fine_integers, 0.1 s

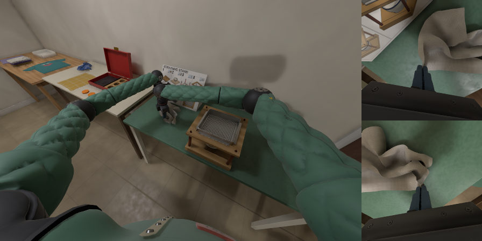R 760 227 78, 3 2 -100, -83 -56 -3, 2. L 936 306 78, -2 0 -100, -96 -28 2, 2. Base. Camera 148 17 682, 69 10 -71, 15 -99 0
75967,22748,7771,-27528,14585,-254,171,93572,30552,7825,24990,-18798,-193,201,0,0,0

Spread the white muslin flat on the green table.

74783,21833,12140,-28251,13422,-205,0,91023,31255,12174,26152,-17115,-179,0,-9,-7,-6
